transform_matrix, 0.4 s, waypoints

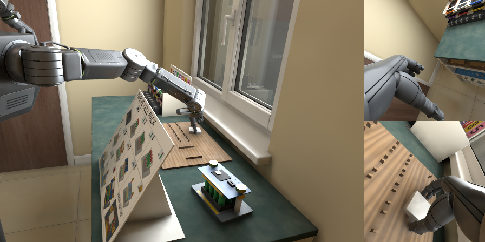R 585 -528 22, 6 -16 -98, 94 33 0, 58, tips 12 4 105, 20 74 105, 6 74 105, -8 34 56, -18 33 50. L 446 228 348, 0 0 -100, -100 0 0, 81, tips 13 10 103, 18 -89 104, 3 -90 105, -11 -90 102, -24 -88 86. Base. Camera -478 -746 500, 90 24 -38, 28 -96 6
right matrix: -0.323 0.945 0.058 0.585 0.930 0.328 -0.163 -0.528 -0.173 0.002 -0.985 0.022; gripper: 0.058; thumb: 0.012 0.004 0.105; index: 0.020 0.074 0.105; middle: 0.006 0.074 0.105; ring: -0.008 0.034 0.056; little: -0.018 0.033 0.050
left matrix: 0.001 -1.000 -0.002 0.446 -1.000 -0.001 0.000 0.228 0.000 0.002 -1.000 0.348; gripper: 0.081; thumb: 0.013 0.010 0.103; index: 0.018 -0.089 0.104; middle: 0.003 -0.090 0.105; ring: -0.011 -0.090 0.102; little: -0.024 -0.088 0.086
base: 0.000 0.000 0.000

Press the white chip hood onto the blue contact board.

right matrix: -0.314 0.948 0.059 0.584 0.933 0.320 -0.164 -0.527 -0.174 0.003 -0.985 0.023; gripper: 0.048; thumb: 0.012 0.008 0.105; index: 0.020 0.067 0.105; middle: 0.006 0.067 0.105
left matrix: 0.001 -1.000 -0.001 0.447 -1.000 -0.001 0.000 0.228 0.000 0.001 -1.000 0.348
base: 0.000 0.000 0.001
